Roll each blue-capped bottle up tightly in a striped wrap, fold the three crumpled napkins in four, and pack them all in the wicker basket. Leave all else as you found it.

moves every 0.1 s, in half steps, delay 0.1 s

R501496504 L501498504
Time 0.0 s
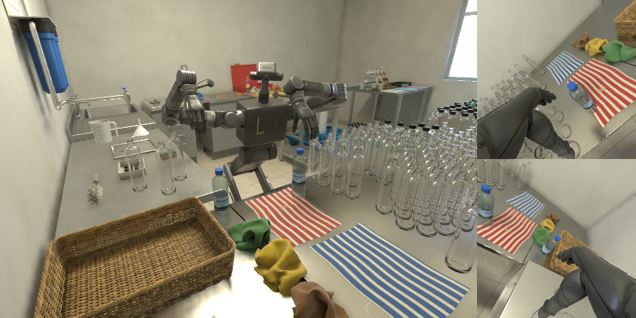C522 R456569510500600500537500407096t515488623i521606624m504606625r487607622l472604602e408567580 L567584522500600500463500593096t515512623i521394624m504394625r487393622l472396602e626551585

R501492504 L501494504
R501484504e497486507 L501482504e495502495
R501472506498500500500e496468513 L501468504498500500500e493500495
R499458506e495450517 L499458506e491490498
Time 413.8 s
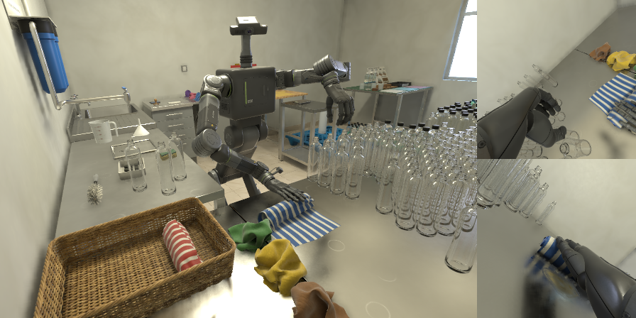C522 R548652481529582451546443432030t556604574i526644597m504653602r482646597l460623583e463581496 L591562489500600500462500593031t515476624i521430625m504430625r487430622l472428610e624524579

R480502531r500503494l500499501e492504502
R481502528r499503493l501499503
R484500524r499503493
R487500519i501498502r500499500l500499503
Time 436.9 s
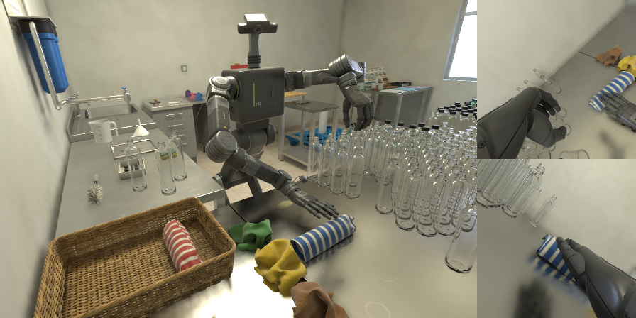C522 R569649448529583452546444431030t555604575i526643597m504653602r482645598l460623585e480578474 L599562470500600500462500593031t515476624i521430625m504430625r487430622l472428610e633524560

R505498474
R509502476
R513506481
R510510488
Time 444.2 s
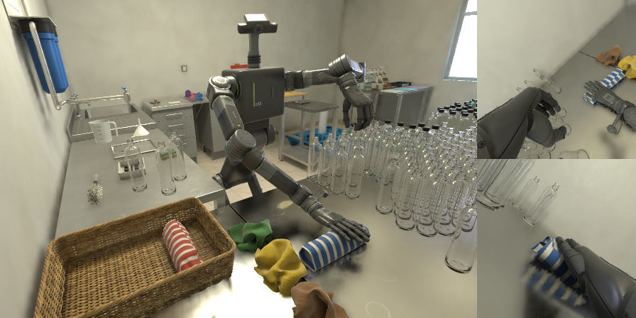C522 R584652422529583452546444431030t556604575i527643597m504653602r482645598l460623585e498579478 L599562470500600500462500593031t515476624i521430625m504430625r487430622l472428610e633524560

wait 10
R497498505
R494498509
R490498512
R491496514
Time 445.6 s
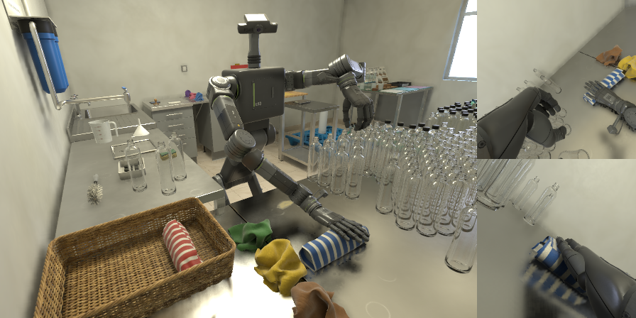C522 R583652423529583452546444431030t555604574i527643597m504653602r482645598l460623585e497579478 L600562470500600500462500593031t515476624i521430625m504430625r487430622l472428610e633524560

R491496516
R491498516
R491498514
R491498514
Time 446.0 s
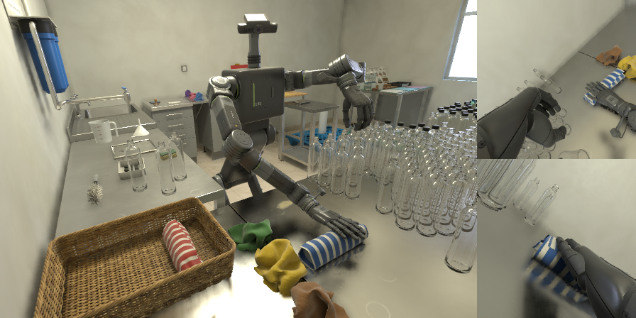C522 R582652425529583452546444431030t555604574i527643597m504653602r482645598l460623585e494579477 L599562470500600500463500593031t515476624i521430625m504430625r487430622l472428610e633524560

R493498514l500499501
R494498511
R495498507
hold
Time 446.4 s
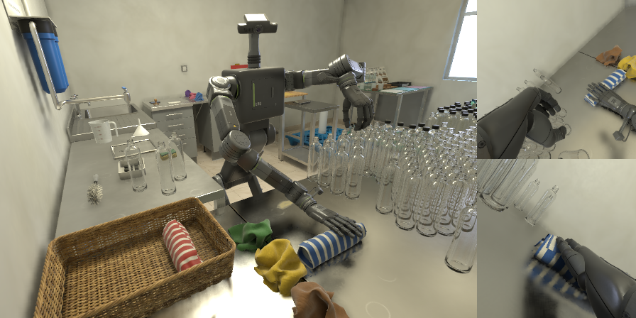C522 R580652428529583452546444431030t555604574i527643597m504653602r482645598l460623585e492579476 L599562470500600500462500593031t515476624i521430625m504430625r487430622l472428610e633524560

hold
Rl499499501
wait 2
R500494502
R500488502
R498478500e498486488
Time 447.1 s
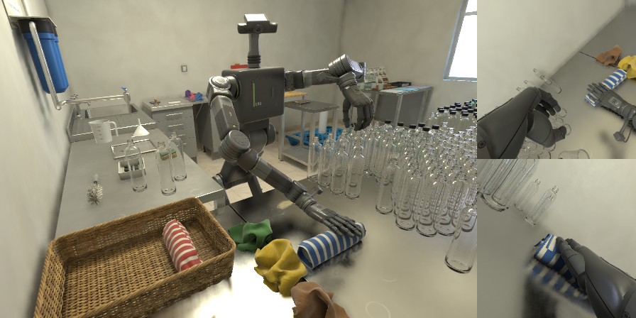C522 R580652428529583452546444431030t555604574i527643597m504653602r482645598l459622585e492579476 L599562470500600500462500593031t515476624i521430625m504430625r487430622l472428610e633524560

R498472500l501500500
R498464498504500501500
R495458497511500504500
R492444489516500507500l500501499
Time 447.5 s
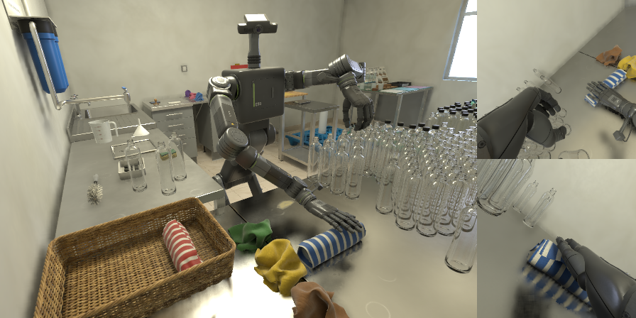C522 R580646428528584454547446430030t555604574i527643597m504653602r482645598l460622586e490575474 L599562470500600500463500593031t515476624i521430625m504430625r487430622l472428610e633524560

R491438487520500508500e481440467
R491436484522500510500e485432468
R490438482523500512500e490430471
R490438480521500514500
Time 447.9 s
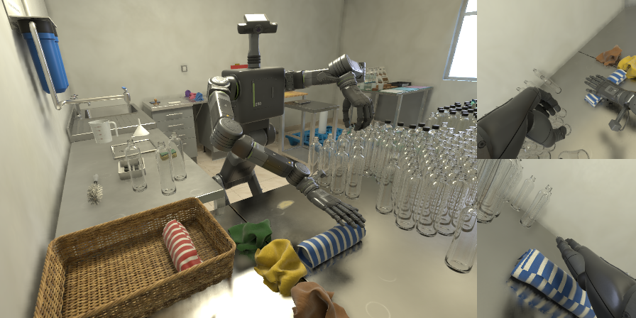C522 R578635425523591466549459423030t555604575i527643597m504653602r482645598l460623585e486564468 L599562470500600500463500593031t515476624i521430625m504430625r487430622l472428610e633524560

R492438479521500514500
R491440477521500514500
R493444477521500514500
R494454479519500513500
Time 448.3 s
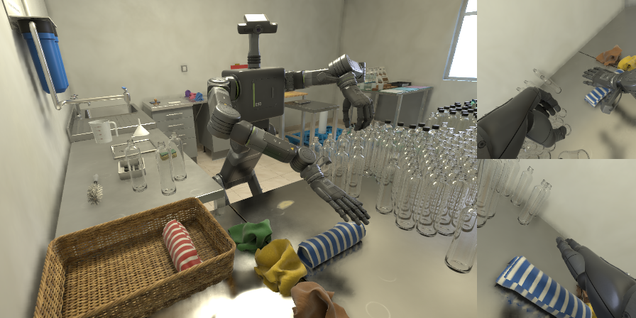C522 R576624421514597480553475419030t555604575i527643597m504653602r482645598l460623585e485551464 L599562470500600500462500593031t515476624i521430625m504430625r487430622l472428610e633524560

R494462483515500511500
R496478493509500506500e512474498
R498490498
hold
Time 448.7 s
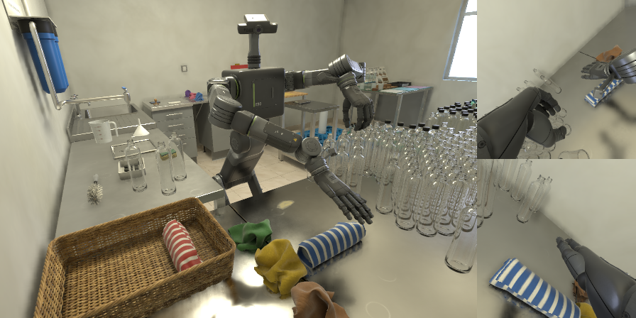C522 R575618418508599488554486417030t555604575i527643597m504653602r482645598l460623585e486543462 L599562470500600500462500593031t515476624i521430625m504430625r487430622l472428610e633524560

hold
R500496502
hold
hold
R501496504
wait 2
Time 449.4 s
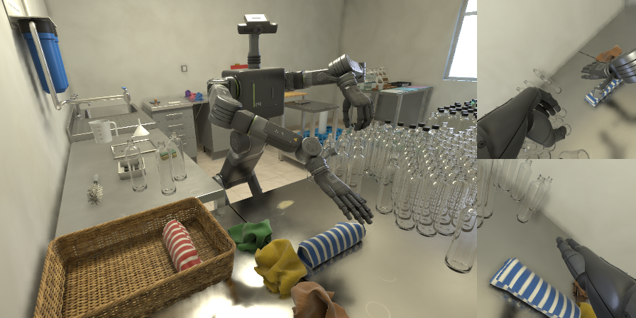C522 R575618418508599488554486417030t555604575i527643597m504653602r482645598l460623585e487543462 L599562470500600500462500593031t515476624i521430625m504430625r487430622l472428610e633524560

hold
Rt503498501i500499502
Rt519481511i498492509m500494506r500498502l500500501
Rt521453529i496477520m500481515r502490510l502497504
Rt499425543i495469523m500467520r503482515l505491510
Rt456412538i497477515m500468515r504474517l509486514
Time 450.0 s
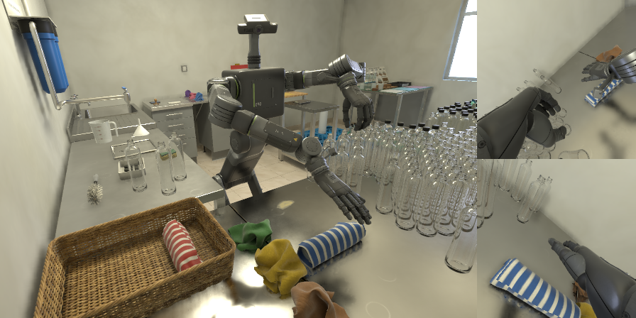C522 R575618418508599488554486417040t573584587i525633607m504645610r483641601l461622586e487542462 L599562470500600500463500593031t515476624i521430625m504430625r487430622l472428610e633524560

Rt446431520i498487507m500473508r503480512l509486512
Rt460462504i499492504r502484507
Rt482482497r501489504l503495504
hold
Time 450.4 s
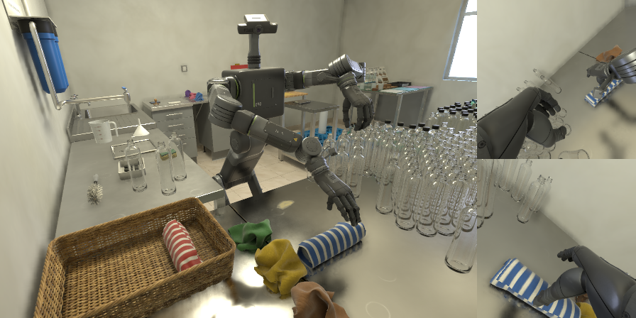C522 R575618418508599488554486417096t526495625i521608623m504608625r487614619l470606601e487543462 L599562470500600500463500593031t515476624i521430625m504430625r487430622l472428610e633524560

R498504498500500502500t493496499
R496514493503500504500
R493528487505500503500
R493538483507502503500
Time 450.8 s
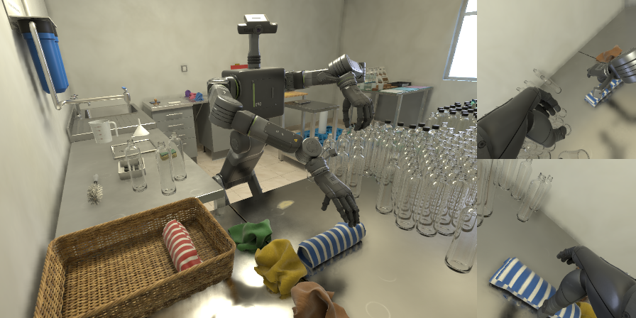C522 R574619417507599489554487417096t516487623i521606624m504606625r487607622l472604602e487543463 L599562470500600500463500593031t515476624i521430625m504430625r487430622l472428610e633524560

R491544486507502505500
R494546489
R494548493502500502500
R498548498e524528509
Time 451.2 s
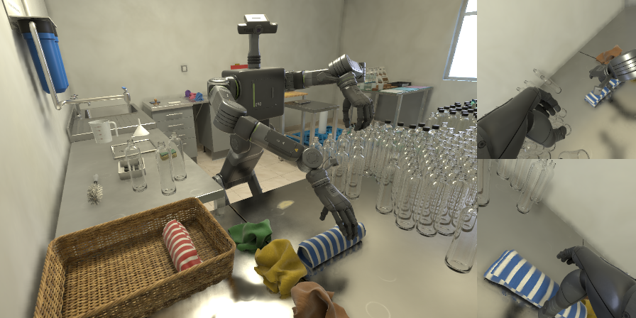C522 R573628414504600494553492416096t515487623i521606624m504606625r487607622l472604602e490548464 L599562470500600500462500593031t515476624i521430625m504430625r487430622l472428610e633524560

R498548500
R498548502
R499546504
R499540504
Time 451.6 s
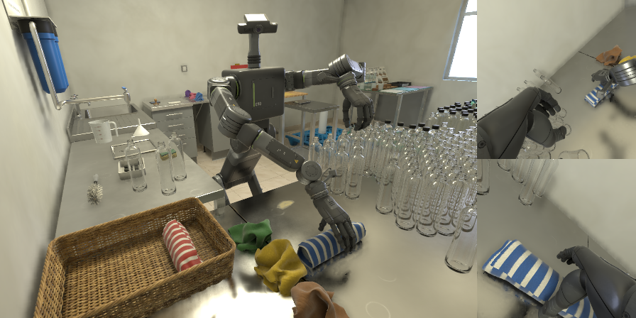C522 R573639413504600494554493416096t515487623i521606624m504606625r487607622l472604602e494554466 L599562470500600500462500593031t515476624i521430625m504430625r487430622l472428610e633524560

R499526504t500504501i500496501m500496500r500495500l500497502
R498512502
Rt500503501i500497501r500497500l500498501
hold
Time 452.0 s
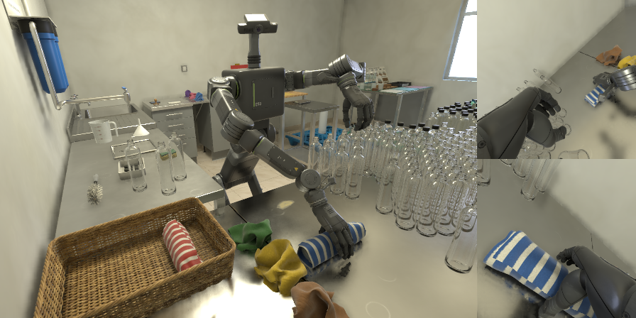C522 R572645414504600494554493416096t515491624i521603625m504603625r487603622l472602604e496558468 L599562470500600500462500593031t515476624i521430625m504430625r487430622l472428610e633524560

hold
R499496504t500505500i500496500m500495500r500496500l500499501
Rt500509502i500495501m500498500r500494500l500498501
Rt500501500i500498500m500499500r500499500l500499500
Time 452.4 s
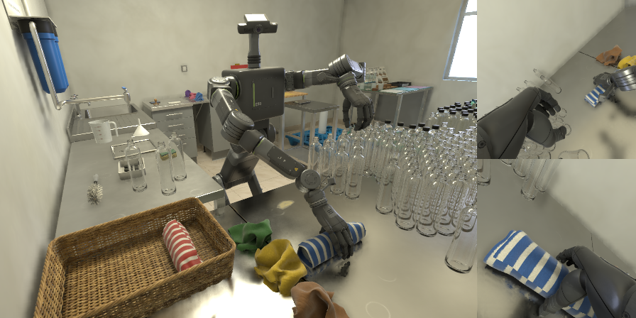C522 R572645414504600494554493416093t515493624i521601625m504601625r488602622l473599605e496558468 L599562470500600500462500593031t515476624i521430625m504430625r487430622l472428610e633524560

Rt500504501i500498501m500499500r500497500l500498501
Rt500511501i500494501m500496500r500495500l500497501
R497498505t500502499i500497500m500495500r500496500l499500500
Rt500499499m500495500r500495500l500499501
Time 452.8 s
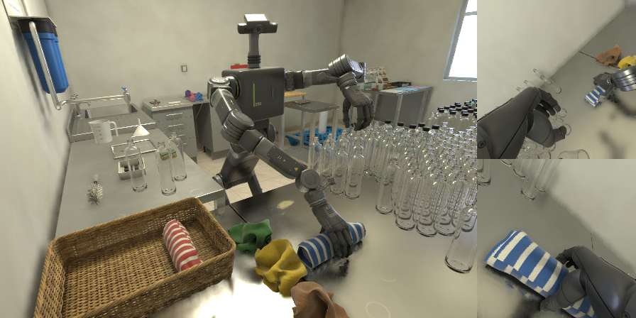C522 R572645414504600494553493416082t515500626i521596626m504598625r488596622l472596606e496558468 L599562470500600500462500593031t515476624i521430625m504430625r487430622l472428610e633524560

Rt500498499i500500499m500495500l500497501
R499496504t500502499i500498499m500496500l500499501
Rt500508500i500492500m500492500r500494500l500496501
Rt500511500i500488500m500488500r500489500l500494501
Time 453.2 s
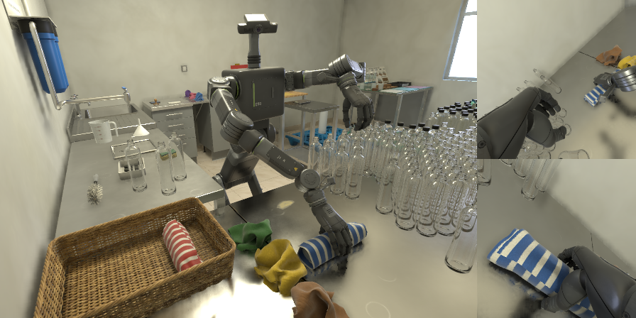C522 R572645414504600494553493416076t515501625i521593625m504592625r488591622l473592608e495558467 L599562470500600500462500593031t515476624i521430625m504430625r487430622l472428610e633524560

Rt500512500i500488500m500488500r500488500l500488501
Rt500510500i500489500m500488500r500488500
Rt500510500i500488500m500489500r500489500l499495498
Rt500498500i500495500m500494500r500495500l500492499
